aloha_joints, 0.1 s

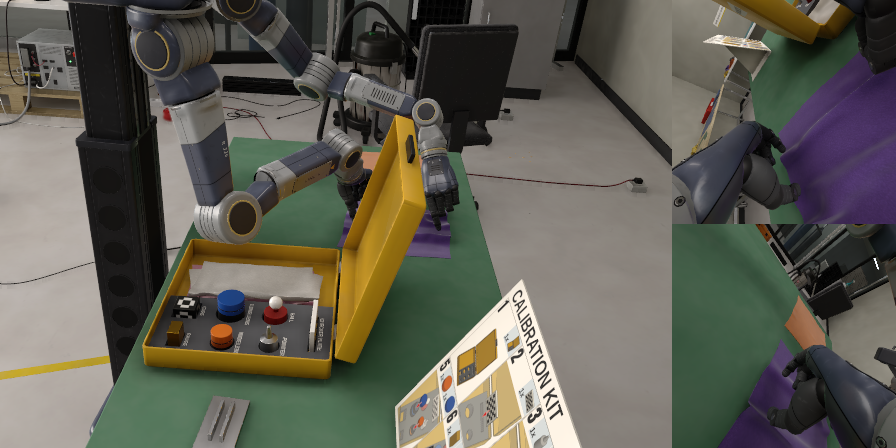R joints 19 22 -72 87 37 -56 -49, 384 101 41, 26 4 -97, -5 100 3, 32, tips 15 15 124, 15 79 125, 7 44 74, -10 40 66, -21 39 59. L joints 31 47 -69 57 78 -57 -84, 574 100 42, 26 0 -97, -4 100 -2, 32, tips 15 -15 125, 15 -80 125, 6 -44 74, -10 -41 66, -21 -39 60. Torso joints 664. Base. Camera 427 -1230 771, -5 86 -50, 99 9 6
[0.538, 0.823, -1.199, 0.995, 1.370, -0.998, -1.471, 0.34, 0.015, -0.015, 0.125, 0.015, -0.080, 0.125, 0.006, -0.044, 0.074, -0.010, -0.041, 0.066, -0.021, -0.039, 0.060, 0.333, 0.385, -1.260, 1.517, 0.652, -0.970, -0.853, 0.33, 0.015, 0.015, 0.124, 0.015, 0.079, 0.125, 0.007, 0.044, 0.074, -0.010, 0.040, 0.066, -0.021, 0.039, 0.059, 0.664, 0.000, 0.000, 0.000]

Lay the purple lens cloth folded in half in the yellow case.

[0.537, 0.822, -1.199, 0.995, 1.368, -0.996, -1.470, 0.38, 0.015, -0.011, 0.125, 0.015, -0.082, 0.125, 0.006, -0.044, 0.075, -0.010, -0.041, 0.066, -0.021, -0.039, 0.060, 0.333, 0.384, -1.260, 1.515, 0.652, -0.969, -0.854, 0.38, 0.015, 0.012, 0.124, 0.015, 0.082, 0.125, 0.007, 0.044, 0.073, -0.010, 0.040, 0.066, -0.021, 0.039, 0.060, 0.664, 0.000, 0.000, 0.000]
